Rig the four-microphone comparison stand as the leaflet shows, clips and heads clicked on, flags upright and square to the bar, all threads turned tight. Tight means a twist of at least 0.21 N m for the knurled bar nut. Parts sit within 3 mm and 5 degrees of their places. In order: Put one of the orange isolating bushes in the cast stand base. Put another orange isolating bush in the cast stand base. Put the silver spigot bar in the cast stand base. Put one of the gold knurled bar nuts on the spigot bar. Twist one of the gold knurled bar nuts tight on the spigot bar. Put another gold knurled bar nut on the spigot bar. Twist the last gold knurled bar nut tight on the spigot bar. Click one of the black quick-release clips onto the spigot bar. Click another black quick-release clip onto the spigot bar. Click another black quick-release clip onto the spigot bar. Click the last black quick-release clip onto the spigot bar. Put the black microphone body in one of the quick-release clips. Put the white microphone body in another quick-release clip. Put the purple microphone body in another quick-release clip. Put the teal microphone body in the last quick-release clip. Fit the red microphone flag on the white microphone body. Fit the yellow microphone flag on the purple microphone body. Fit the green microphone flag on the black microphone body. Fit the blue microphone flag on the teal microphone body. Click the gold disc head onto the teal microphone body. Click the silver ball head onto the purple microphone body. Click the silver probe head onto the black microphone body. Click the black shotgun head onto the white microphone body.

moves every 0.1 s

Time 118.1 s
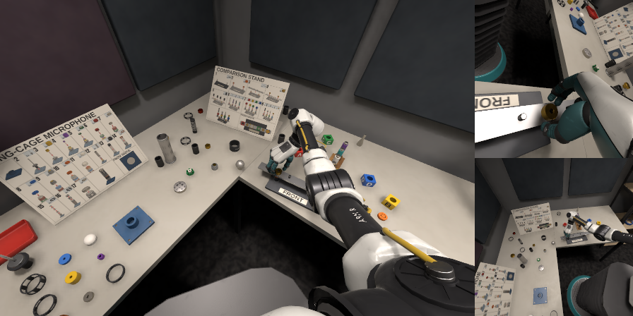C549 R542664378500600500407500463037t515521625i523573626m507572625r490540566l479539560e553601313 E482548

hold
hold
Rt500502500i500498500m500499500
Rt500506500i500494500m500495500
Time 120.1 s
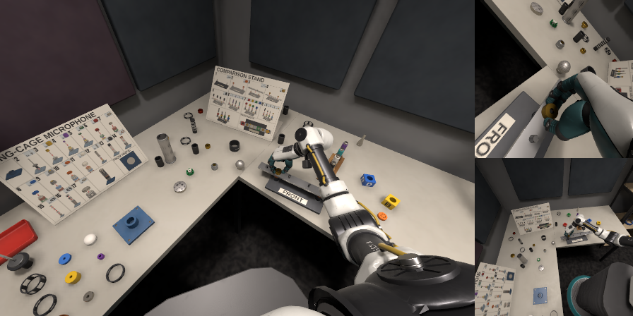C549 R542664378500600499410501544020t513529624i524564626m506564625r490540558l479540553e567616293 E482548

R499498498501556500500
R498498499501556500500r499501499l500501499
R498498499501557500500
R499497499501558500500
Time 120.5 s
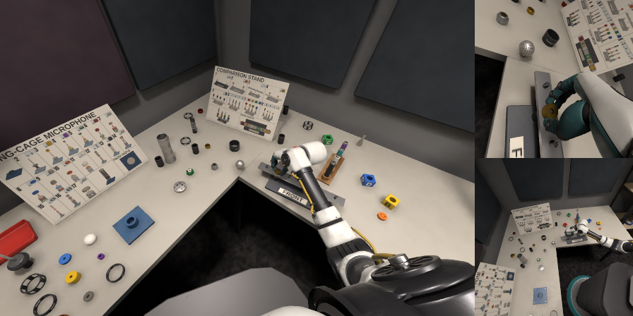C549 R542664378499600500463500593020t513529624i524564626m506565625r490541557l478541551e564625279 E482548

R499498499500560499500t505517495i498490497r500501499l500501499
R499498499500562499500
R499498499500562499500
R499497499500562499500
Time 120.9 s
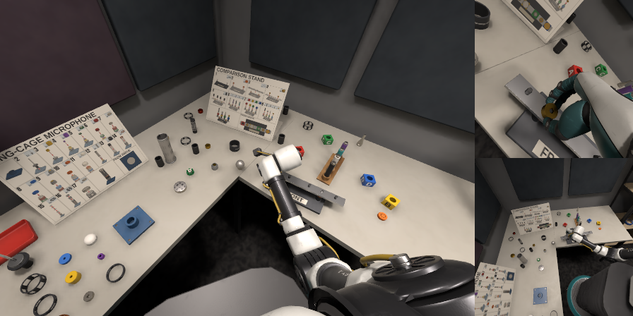C549 R542664378499600500541501591020t515529624i524564626m506564625r490542556l478542551e546630276 E482548

R499497500500561499500
R499497500499562499500
R499498500499563499500
R499497500499562499500
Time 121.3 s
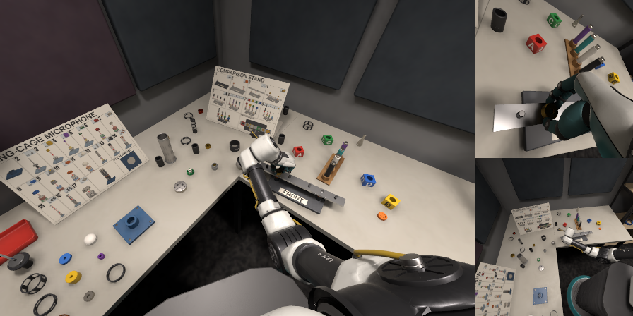C549 R543664378499600500594501533020t515529624i524564626m506564624r490542556l478542551e531625287 E482548

R499497500499562498500
R500497499499559499500
R500497499499544499500
R500496498499523499500
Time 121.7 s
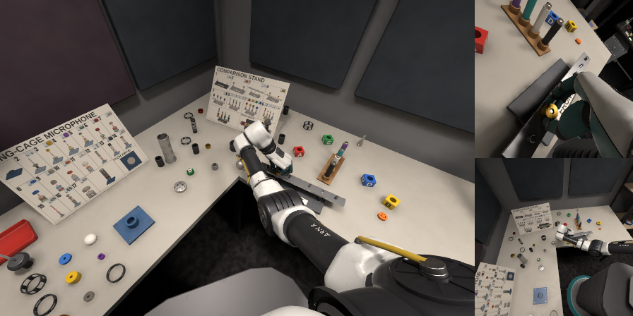C549 R543664378500600500594500467020t515529624i524564626m506564624r490542556l478542551e525611305 E482548

hold
R500497498500501500500
hold
hold
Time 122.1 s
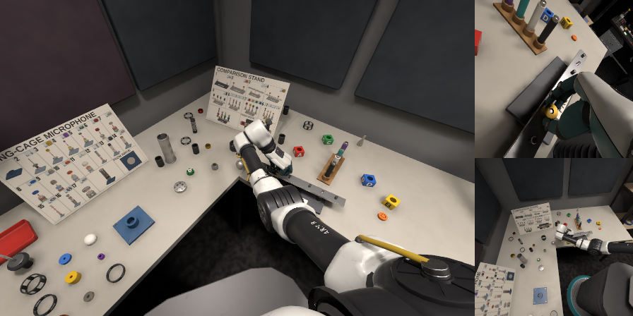C549 R542664377500600500594500465020t515529624i524564626m506564624r490542556l478542551e524609306 E482548

R500496498t503511497i498493498m500496499r500501500
R500495498500499500500t500503500i500498500m500499500r500501500
R500495498500495500500t500499500i500502500m500502500r500499500
R500494498500489500500t500497500i500504500m500504500r500499500
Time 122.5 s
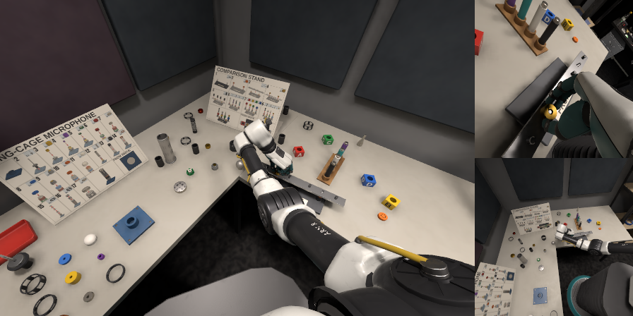C549 R543663377500600500595500468024t515526625i524565626m506565625r490542556l478542551e525610305 E482548

R500495499500471500500t500495500i500508500m500507500r500499501l500500501
R499497498500453500500t500494499m500506500r500500504l500498504
R499499498500441500500t500496499r500499504l501497504
R499499498501438499500t500499500r500499507l500499504
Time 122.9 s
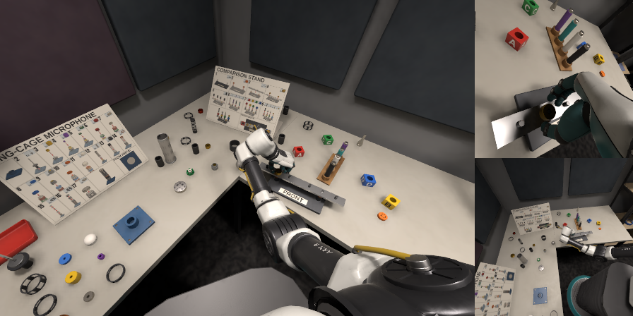C549 R543662377499600499596501528036t515521624i524572626m506571625r490541560l478540554e528621293 E482548

R500498499501438499500i499500499l500500502
R500499499501438500500r500500504l500500502
R500498500500438500500m500501501r500500502
R499499499500438500500r500500502l501500502
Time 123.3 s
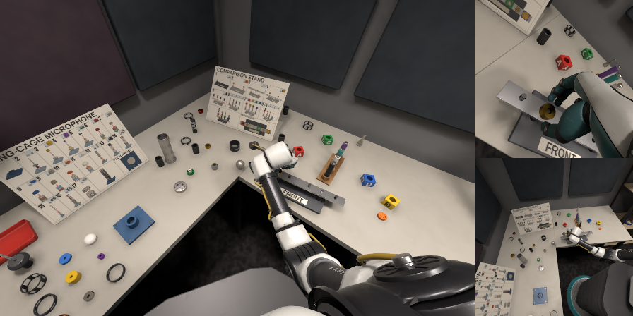C549 R543663378501600499545501589036t515521625i523572625m506572625r490540565l478540557e540629279 E482548

R499498499501439500500
R499498499501441501500l500500502
R499498500500441501500
R499498500499441501500l500500501
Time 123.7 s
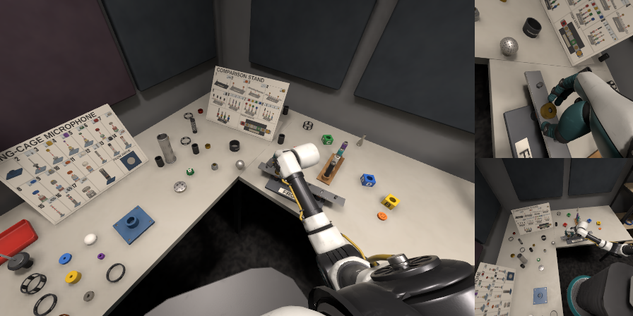C549 R542663377502600500469501595036t515521625i523572625m506573626r490540566l478540559e559628276 E482548

R499498500500442501500l501500501
R499498500500443502500
R499498500499443501500
R499497500499443501500
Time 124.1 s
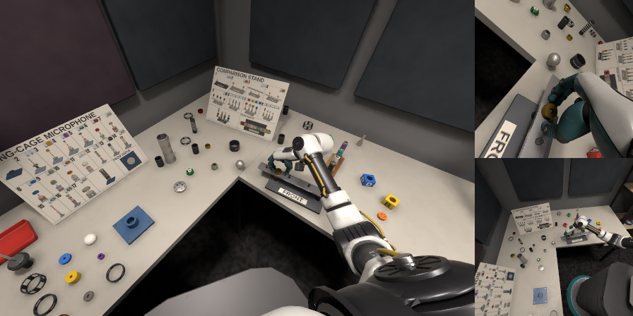C549 R542663377502600500412501548036t515521625i523572625m506573626r490540566l479540559e569619287 E482548

R499497500499445501500
R499498500499446501500
R498498499499449501500
R498499498499458501500
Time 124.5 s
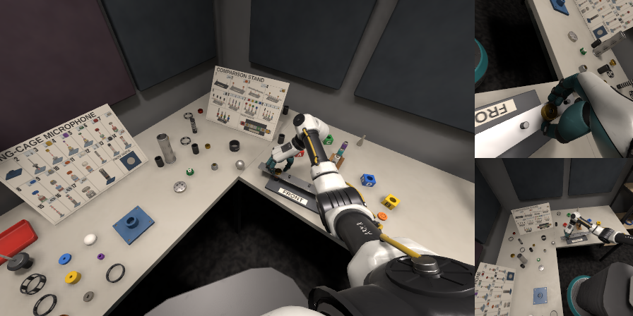C549 R542663378500600501402501482036t515521625i523572625m506573626r490540566l479540559e559609305 E482548

R498500498499470500500
R499500498499483500500
hold
hold
